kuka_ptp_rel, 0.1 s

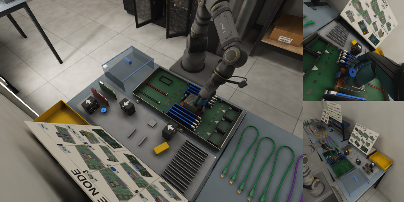R joints -38 0 11 110 -40 61 85, 388 227 78, 0 -1 -100, 94 -34 0, 33, tips 13 16 104, 18 62 105, 3 62 105. Torso joints 367. Base. Camera 823 341 684, -42 -40 -81, -63 77 -5

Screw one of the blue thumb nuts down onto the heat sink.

PTP_REL {A1 0.09, A2 0.17, A3 -0.10, A4 -0.09, A5 -0.06, A6 -0.16, A7 -0.09}
GRIP(35.7)
